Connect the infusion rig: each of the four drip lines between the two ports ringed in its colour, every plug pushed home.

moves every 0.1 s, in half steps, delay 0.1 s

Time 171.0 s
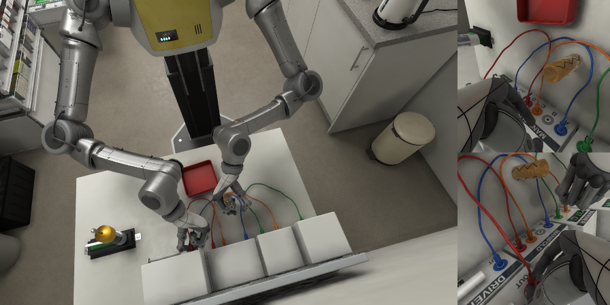C564 R464697266486565425588543521000t518539621i520561623m507548568r489547560e376654340 L501698294549553431585452522009t517467622i518430624m507453580r489457571e556669394

Rt504533482
Rt504532483i506471479
R500500496t502516494i503485492
R500498500t500499500i500499500
R501498503i499501500
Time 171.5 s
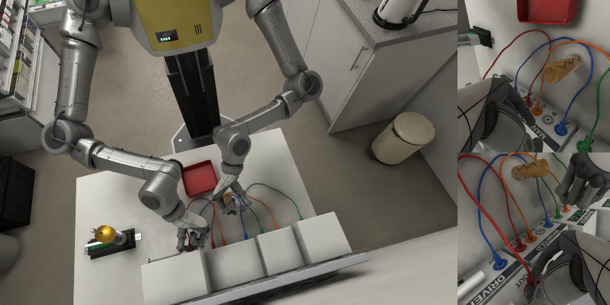C564 R464697265487564425588543521000t518539621i523560623m507548568r489547560e375654340 L501698294549553431585452522009t517467622i518430624m507453580r489457571e556669394

Rt500499500i497502500
R498498508498498499500i499501500
R493498517t500499500i499502500
R491500522498496499500t500498500i499502500
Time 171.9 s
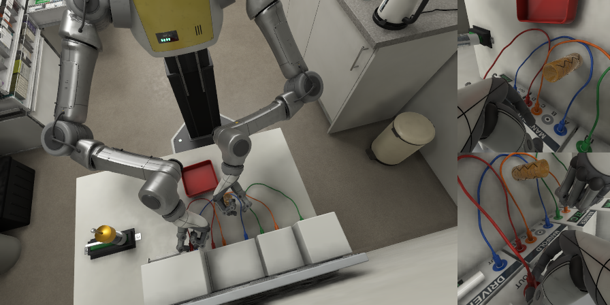C564 R464697266487564424588542521003t517536622i520563623m507548568r489547560e375654340 L501698293549553431585452522009t517467622i518430624m507453580r489457571e556669394

R491498522496494498500
R494500520t500499500i499502500m500499503r500499503
Rm500499505r500498505
Ri499502500m500500506r500497507
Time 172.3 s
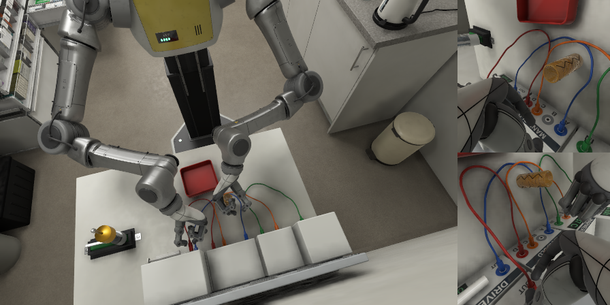C564 R463697270490563423588542523006t517535622i519565623m507547570r489546562e371656342 L501698294549553431585452522009t517467622i518430624m507453580r489457571e556669394

Rm500500507r500498506
Rt500499501i500501501m499500508r500499506
R498500504494496499500t500502501i500497501
R495502504486490497500t501504500i501496500
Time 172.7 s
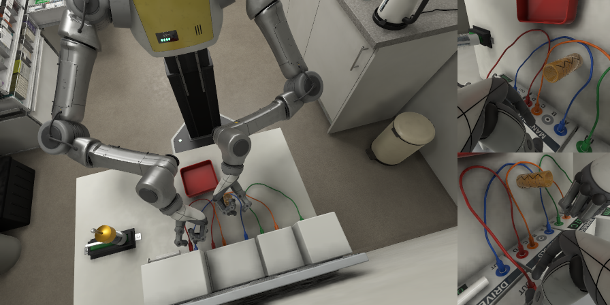C564 R463697270490563423588542523007t517534622i518567624m507547579r489544570e371656342 L501698293549553431585452522009t517467622i518430624m507453580r489457571e556669394

R495504506486490497500t501505500i501494500
Rt501505500i501494500
Rt501505500i500495500
Rt501506498i501494497m500500499
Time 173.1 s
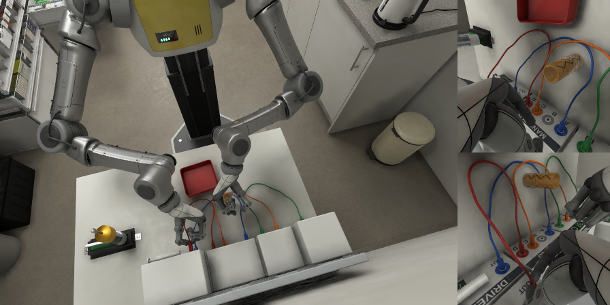C564 R462698270495557418587542524000t518539623i519562625m506547580r489544571e368658344 L501698294549553431585452522009t517467622i518430624m507453580r489457571e556669394

R502498501502500501500t502515493i503485490m500500497r500500497
R503498499504502502500t503524488i505477484m500500496
R503496499506504501500t502521490i502481488r500500497
R504496500508506502500t503522490i502479487m501500497r500500497
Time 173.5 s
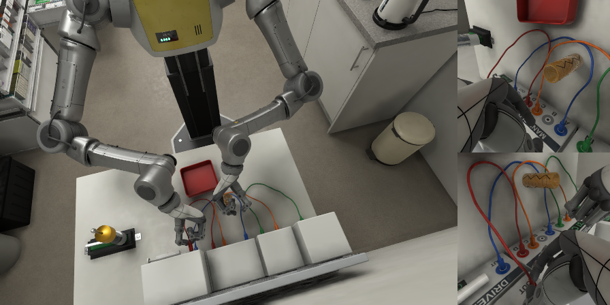C564 R463698270494559419587542524000t518539622i520561623m506547577r489544568e369657343 L501698294549553431585452522009t517467622i518430624m507453580r489457571e556669394

R505494498507506504500t503526487i504477485m501500497r500500497
R505494496507506504500t504529485i505474482m500500497r500500497
Rt504532482i506471479m500500497r500501497
Rt505535479i507469476m500500497r500501497
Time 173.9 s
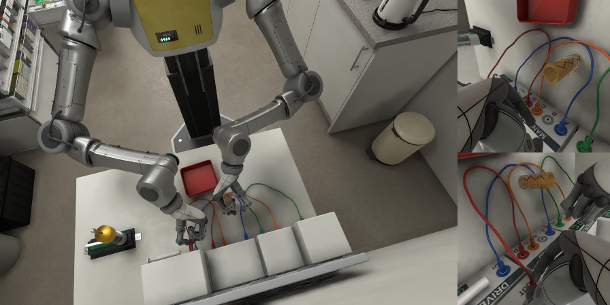C564 R463697270490563423587543523000t518539623i519561623m507547573r489544564e371656342 L501698294549553431585452523009t517467622i518430624m507453580r489457571e556669394

Rt505535479m500500497r500501497
Rt505535480m500500497
Rt505535480m500501497r500501498
Rt505535480
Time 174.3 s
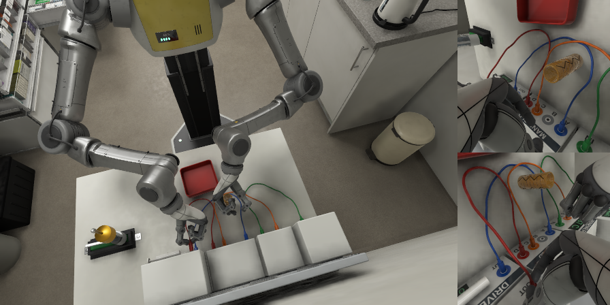C564 R463697270490563423587543523000t518540623i520561624m507548568r489546560e371655342 L501698294549553431585452522009t517467622i518430624m507453580r489457571e556669394

Rt505535480m500501499r500501499
Rt505535480
Rt505535479
R503498495t505535479
R505498491t505535479
